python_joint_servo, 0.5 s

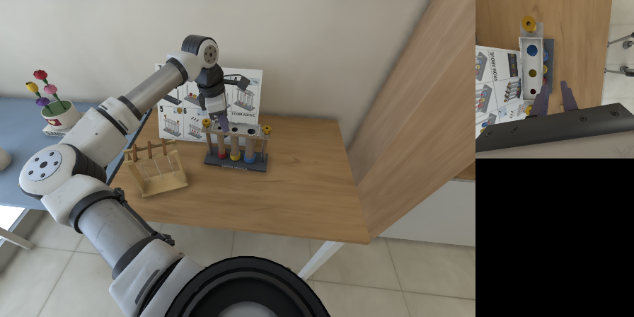R joints -64 90 79 98 80 93 44, 749 98 1020, 4 -20 -98, -98 -20 0, 24. Torso joints 678. Base. Head 6 50. Camera 246 8 1465, 64 7 -77, 10 -99 0
arm.servo_j([-1.123, 1.572, 1.370, 1.708, 1.392, 1.622, 0.766])
arm.gripper.move(0.024)
torso.move(0.678)
base.move(0.000, 0.000, 0.000)
head.move(0.102, 0.872)

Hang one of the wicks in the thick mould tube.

arm.servo_j([-1.252, 1.561, 1.363, 1.788, 1.418, 1.544, 0.437])
